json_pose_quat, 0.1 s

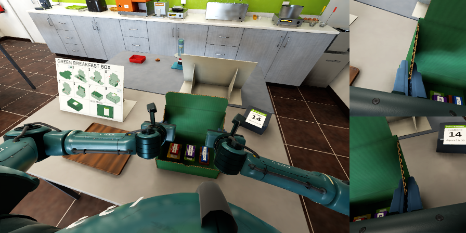R 482 -83 176, 84 -4 -53, -4 -100 1, 3. L 479 139 173, 84 6 -54, 6 -100 -1, 3. Base. Head 12 45. Camera 110 17 602, 69 15 -71, 21 -98 0
{"right": {"position": [0.482, -0.083, 0.176], "rotation": [0.016, 0.876, -0.015, 0.482], "gripper": 0.003}, "left": {"position": [0.479, 0.139, 0.173], "rotation": [0.020, -0.878, -0.022, -0.478], "gripper": 0.003}, "base": [0.000, 0.000, 0.000], "head": [0.210, 0.786]}

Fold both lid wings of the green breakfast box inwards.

{"right": {"position": [0.467, -0.080, 0.163], "rotation": [0.013, 0.844, -0.012, 0.536]}, "left": {"position": [0.464, 0.135, 0.163], "rotation": [0.015, -0.844, -0.016, -0.536]}, "head": [0.208, 0.784]}
